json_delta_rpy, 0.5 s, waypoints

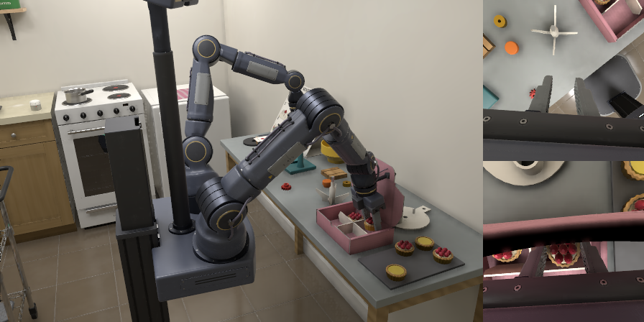R 557 -112 57, 25 2 -97, 8 -100 0, 44. L 456 187 242, 16 -13 -98, -64 -77 0, 30. Base. Camera -111 -1188 786, 21 90 -38, 97 -25 -5

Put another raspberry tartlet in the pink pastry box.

{"right": {"position": {"x": 0.1, "y": -0.4, "z": -34.9}, "rotation": {"roll": 0.0, "pitch": -0.3, "yaw": 0.1}, "grip": 0.52}, "left": {"position": {"x": -0.1, "y": -0.1, "z": 0.1}}, "base": {"forward": 0.0, "left": -0.1, "turn_left": 0.0}}
